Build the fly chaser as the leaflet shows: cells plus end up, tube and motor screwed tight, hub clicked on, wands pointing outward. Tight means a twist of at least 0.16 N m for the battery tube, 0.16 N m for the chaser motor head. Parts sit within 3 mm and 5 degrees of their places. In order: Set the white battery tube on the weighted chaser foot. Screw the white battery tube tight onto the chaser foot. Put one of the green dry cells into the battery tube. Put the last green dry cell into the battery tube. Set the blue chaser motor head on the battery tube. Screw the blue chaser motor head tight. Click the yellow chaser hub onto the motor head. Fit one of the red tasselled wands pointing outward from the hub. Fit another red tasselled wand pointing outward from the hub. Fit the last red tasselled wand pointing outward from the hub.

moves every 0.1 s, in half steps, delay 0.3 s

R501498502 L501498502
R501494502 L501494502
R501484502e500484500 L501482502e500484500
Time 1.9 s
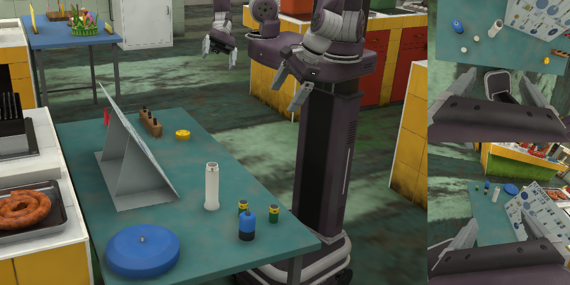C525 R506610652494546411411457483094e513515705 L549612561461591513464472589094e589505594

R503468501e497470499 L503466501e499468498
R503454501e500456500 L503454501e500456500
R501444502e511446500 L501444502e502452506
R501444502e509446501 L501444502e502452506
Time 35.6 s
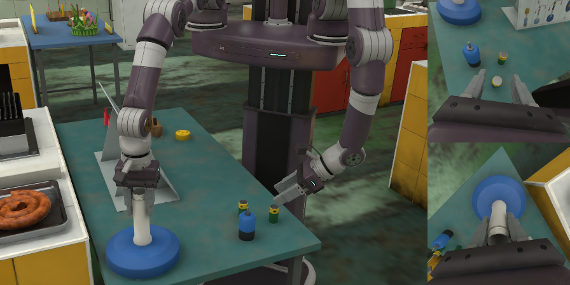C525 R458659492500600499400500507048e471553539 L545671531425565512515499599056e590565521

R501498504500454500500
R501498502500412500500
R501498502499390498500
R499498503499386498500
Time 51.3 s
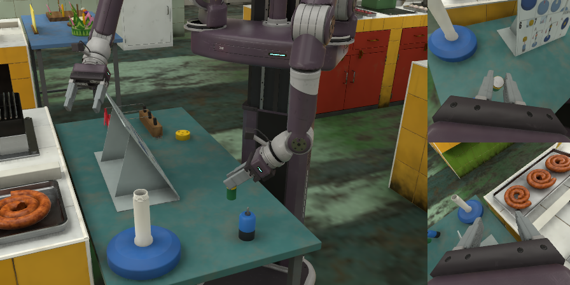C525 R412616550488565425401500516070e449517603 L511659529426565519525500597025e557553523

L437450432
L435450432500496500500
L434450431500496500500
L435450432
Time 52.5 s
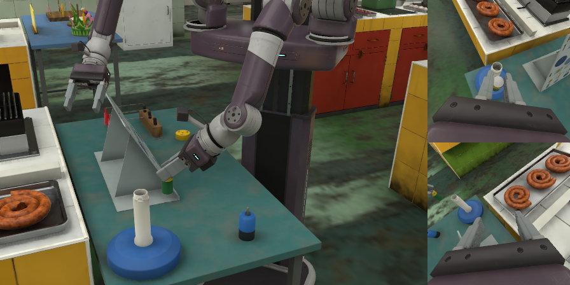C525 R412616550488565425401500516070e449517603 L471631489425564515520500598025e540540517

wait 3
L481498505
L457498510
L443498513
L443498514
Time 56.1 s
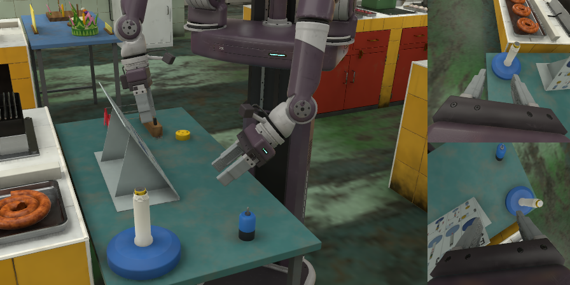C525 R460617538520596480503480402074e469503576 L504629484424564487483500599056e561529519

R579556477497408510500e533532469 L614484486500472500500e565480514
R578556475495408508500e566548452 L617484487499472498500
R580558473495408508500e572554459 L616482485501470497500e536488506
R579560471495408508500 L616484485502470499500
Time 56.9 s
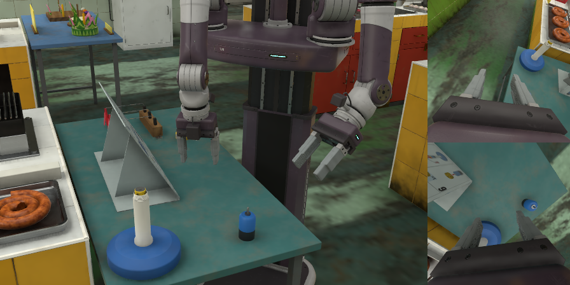C525 R493642527506599509598495480074e492525553 L552622477436564458444500583056e588519525

R577554472491412493500 L584486490502478499500
R573550473491418493500 L562490494502484499500
R558542479493432494500 L533494498500490500500
R543530484494450496500 L513496500499496498500
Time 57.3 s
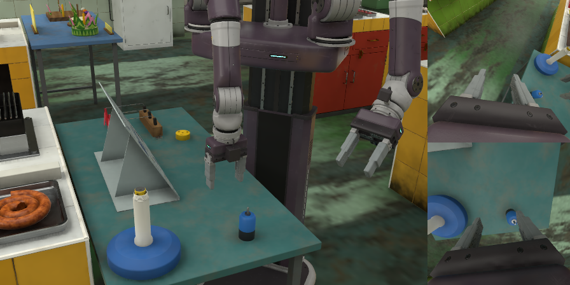C525 R512656520498600506585499552074e506538549 L578618473447564444428500569056e600517528

R523514492497474497500
hold
R500498500497500499500
hold
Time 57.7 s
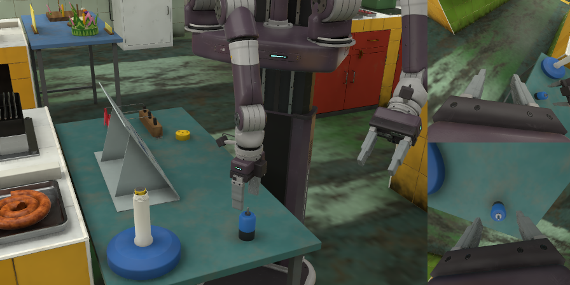C525 R524664515499600502553499585074e514548548 L587617472451564441423499563056e604516530

hold
hold
hold
R499498503
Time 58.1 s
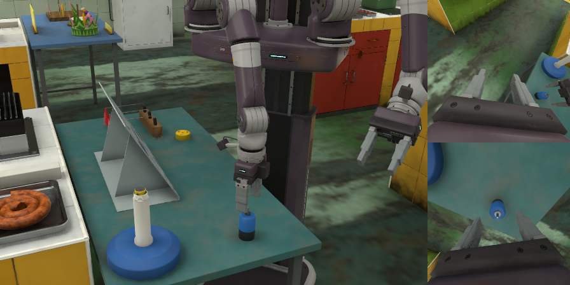C525 R526666515500600500546500589074e514549549 L587617472451565441423500563056e603516530

hold
R495498504 L495496504
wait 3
R499524503
R498550501
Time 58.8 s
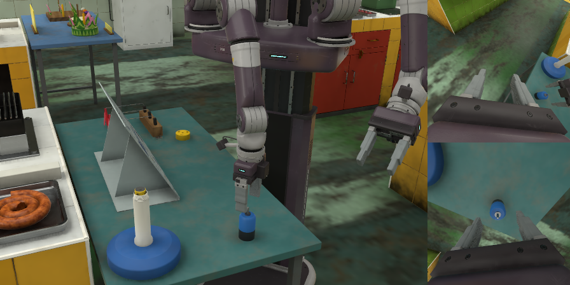C525 R525665515500600500546500589074e514549549 L586617472451565441423500563056e603515530

R498566501
R498566501
R496556501
R497544503
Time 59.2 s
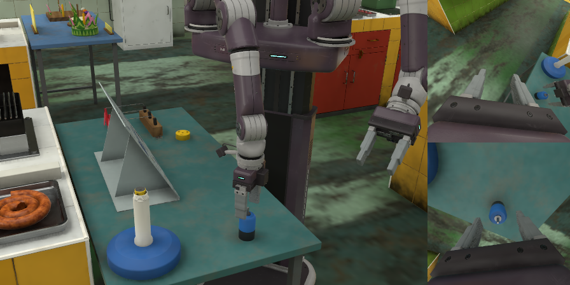C525 R525671515500600500546500589074e514554548 L586617472452565441423500563056e603515530

R499524503
R499508503
hold
R499498503500500500460
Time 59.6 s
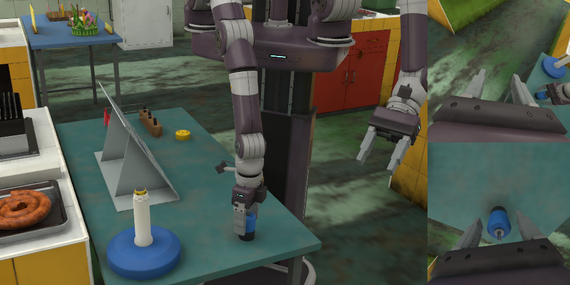C525 R525683514500600501547500589074e514566549 L586617472452565441423500563056e603515530

R499498503500500500460
R499498503500500500460
R499498503500500500490
R499498503500500500490
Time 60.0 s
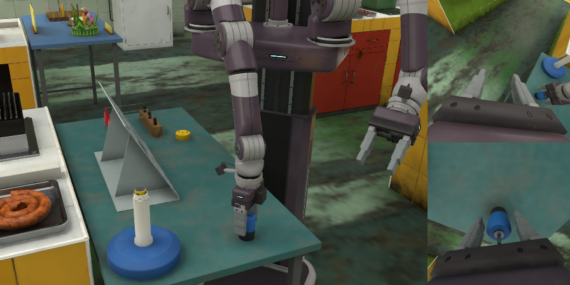C525 R525684514500600500546500589050e514568549 L586617472451564441423500563056e603515530

R499498503500500500490
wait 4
R500466500
R496430500500496500500
R482406492500484500500
R464406490500468500500
R447416483502454499500
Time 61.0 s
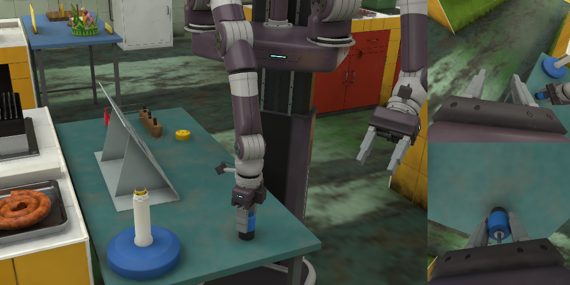C525 R525682514500600500547500589044e514565549 L586617472451565441423500563056e603515530

R435430479502442499500 L497498503
R429440475500436500500
R427442476500436500500
R428440478500436500500
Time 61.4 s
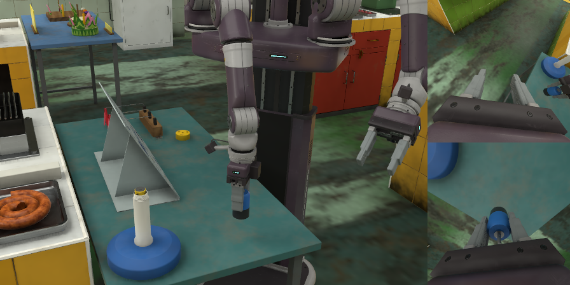C525 R518664512500600500528500596043e509547547 L586617472451564441423500563056e603515530

R428438478500436500500
R428440478500436500500
R427440476500436500500
R427440476500436500500
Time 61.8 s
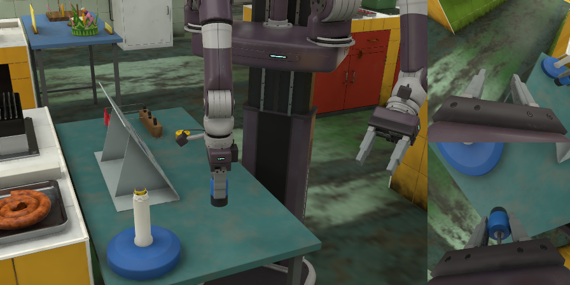C525 R504652507501600500482500598043e499538546 L586617472451564441423500563056e603515530

R425440476500436500500
R419448477500440500500
R411454471499448498500
R405472469499462498500
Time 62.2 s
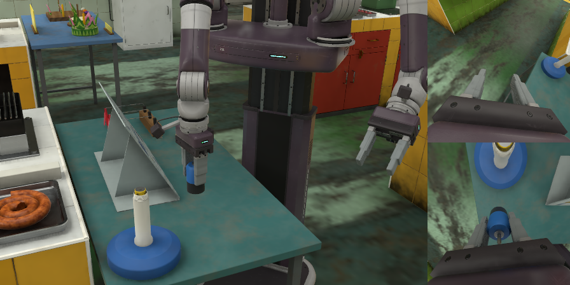C525 R489640502500600500441500581043e490530547 L586617472451564441423500563056e603515530

R406488471498474501500
R421498476498486501500
R441500483498494501500
R468500493
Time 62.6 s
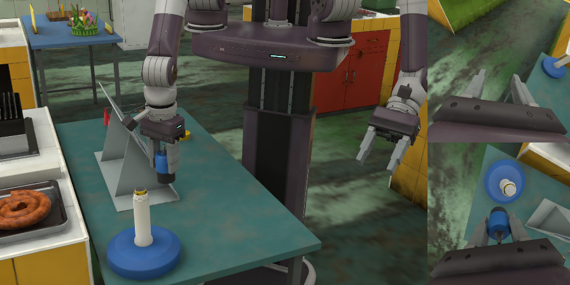C525 R471631496501600501416500554043e480528546 L586617472451564441423500563056e603515530

R489498498499498503500
R501498502
hold
hold
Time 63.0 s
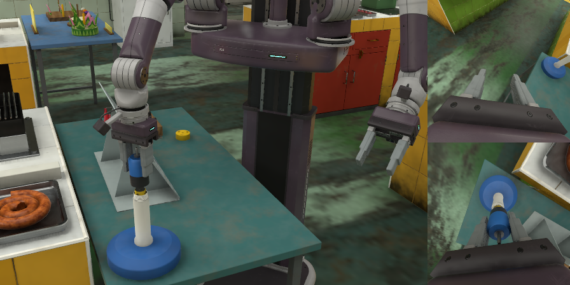C525 R458631492501600501412500548043e473533545 L586617472452565441423500563056e603515530

L499498503
hold
hold
R503504501
R504510499498500501500
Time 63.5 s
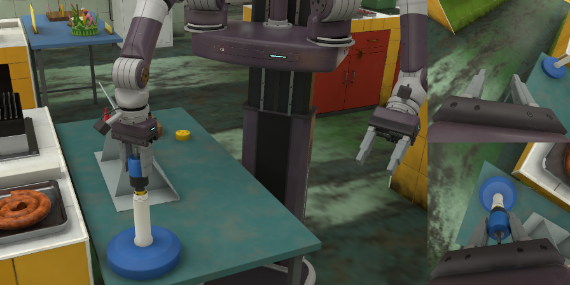C525 R458631492500600500412500547043e473533545 L586617472451565441423500563056e603516530

R502514499
R499514503
R499518503
R500520504
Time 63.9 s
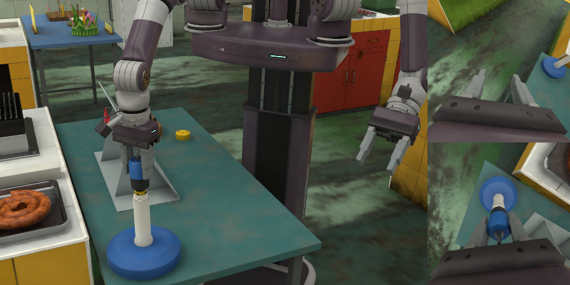C525 R459633491500600500412500547043e473534545 L586617472451565441423500563056e603516530

R499522503
R499522503498508501500
R499514503498548501500
R499504503501590502500
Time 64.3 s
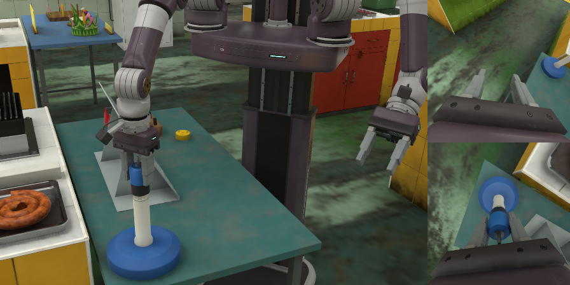C525 R459636491500600500412500547043e473537544 L586617472451565441423500563056e603516530

R499504503501612502500
R499504503501616502500
R499504503503616501500
R501504502503616501500
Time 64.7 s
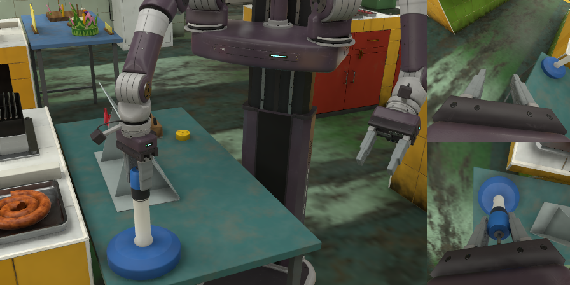C525 R459639491499600499431500573043e473540544 L586617472451564441423500563056e603516530

R500504500503618501500
R500504500503618501500
R499504498503618501500
R499504498503618501500
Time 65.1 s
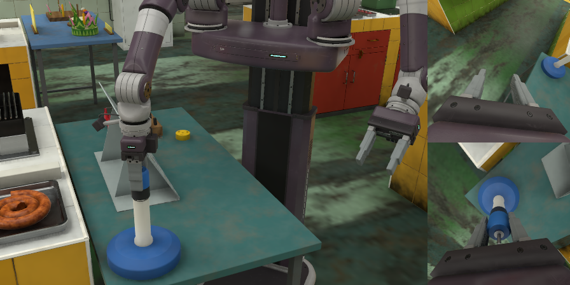C525 R459639492499600500517501598043e473539544 L586617472451564441423500563056e603516530

R499504498502618499500
R499504496502616499500
R499504496502616499500
R498504494502618499500
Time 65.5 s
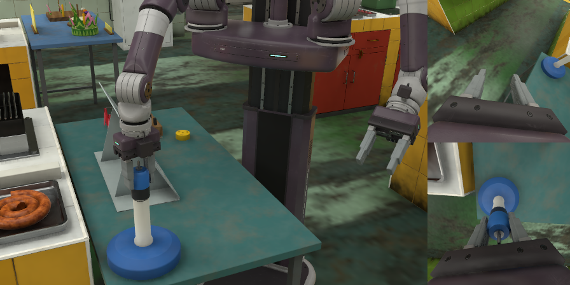C525 R459639492499600500579500561043e473540544 L586617472451564441423500563056e603516530

R496504495500618500500
R496504495500618500500
R496504495500616500500
R494504496500618500500
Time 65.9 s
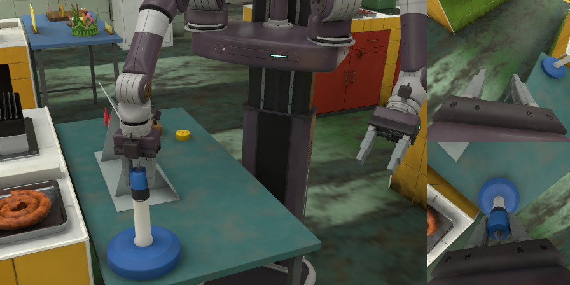C525 R459639492500600501596500472043e473540543 L586617472451564441423500563056e603516530

R494502496501618502500
R494502496501618502500
R493502498501616502500
R493502498501616502500
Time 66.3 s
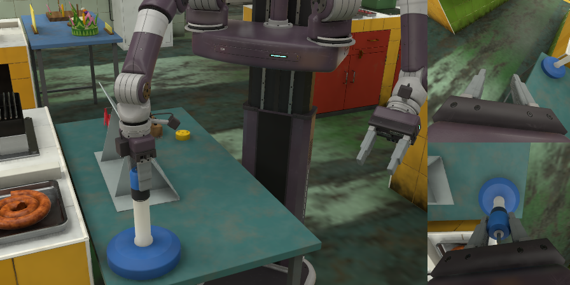C525 R460639492501600500544500410043e473540543 L586617472451564441423500563056e603516530

R493502498501618502500
R493502498503618501500
R494502500503616501500
R494502500503618501500
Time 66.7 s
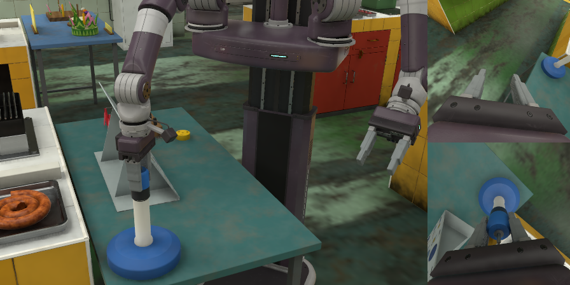C525 R460639492502600499473499404043e473539543 L586617472451564441423500563056e603516530

R494502500503618501500
R494502502503610501500
R494502502503570501500
R496502501503528501500
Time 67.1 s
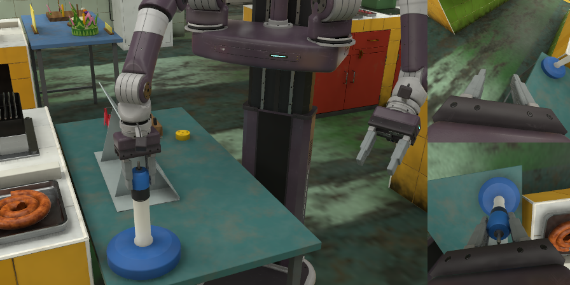C525 R459639491501600498410500456043e473538543 L586617472451564441423500563056e603516530

hold
hold
R496502501502500499511
hold
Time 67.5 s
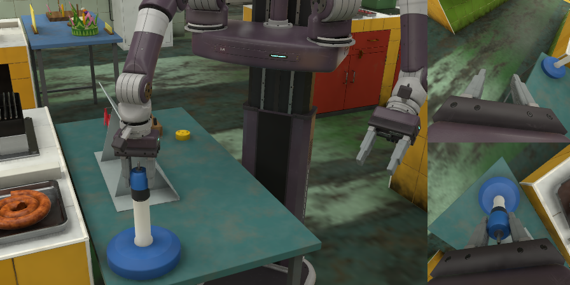C525 R459640491500600498400500507043e473538543 L586617472451564441423500563056e603516530

hold
R500498504
R500498506500492500500
R500498504500454500500
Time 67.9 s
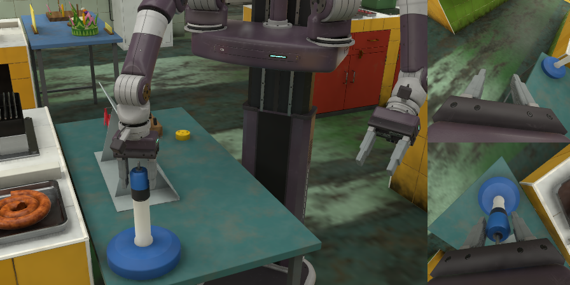C525 R459640491500600499400500507054e473539543 L586617472451565441423500563056e603516530

R499498503500412500500
R500498500497388499500
R501498502497384499500
R500498504499384498500
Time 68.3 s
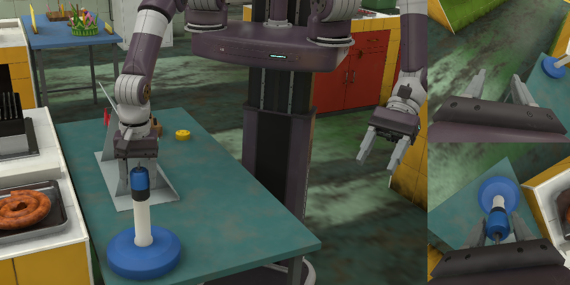C525 R459640491500600499401500485054e473539543 L586617472451564441423500563056e603515530

R500498504499384498500
R499498503499384498500
R499500503499384498500
R499500503499384498500
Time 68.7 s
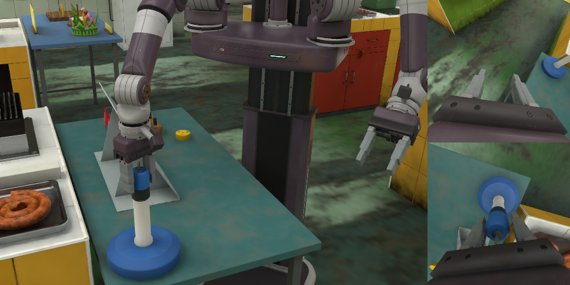C525 R459640491501600499444500417054e473539543 L586617472451565441423500563056e603516530

R499498503497384499500
R499496503497384499500
R500498504499384498500
R500498504500384500500
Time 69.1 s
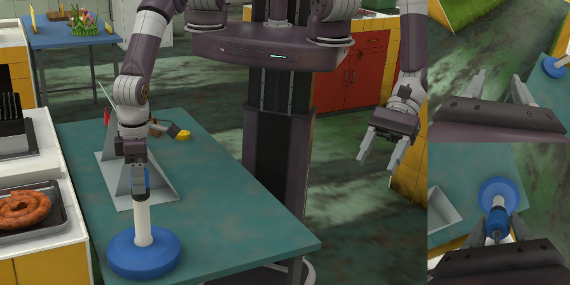C525 R459640491501600500524500403054e472540543 L586617472451565441423500563056e603516530

R499498503500384500500
R501498502499384498500
R499498503499384498500
R499498503497384499500
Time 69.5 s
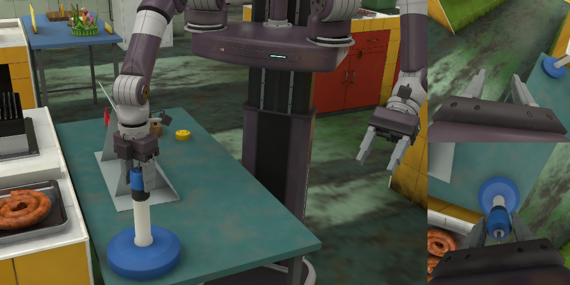C525 R459640491501600501588500453054e473540543 L586617472451565441423500563056e603516530

R499498503497384499500
R499500503499384498500
R499498503500384500500
R499498503500384500500
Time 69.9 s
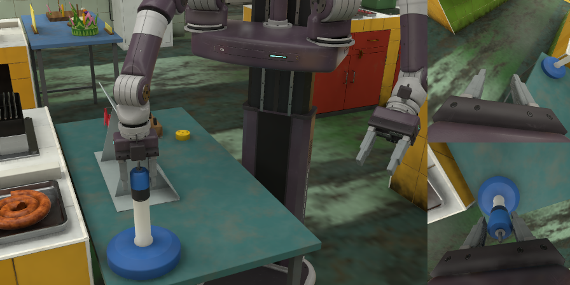C525 R459640491500600501597500524054e473539543 L586617472451565441423500563056e603516530

R499498503499384498500
R500500504499384498500
R499500503497384499500
R499498503497384499500
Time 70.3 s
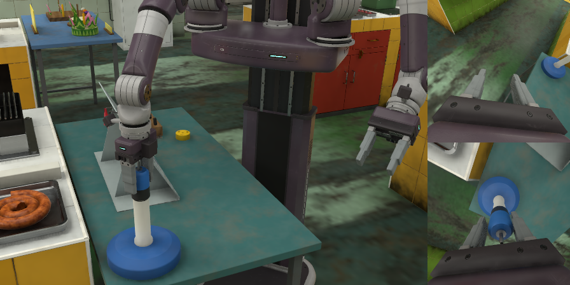C525 R459640491499600501538499593054e473539542 L586617472451565441423500563056e603516530

R499496503497384499500
R499498503499384498500
R499498503499392498500
R499498503499430498500
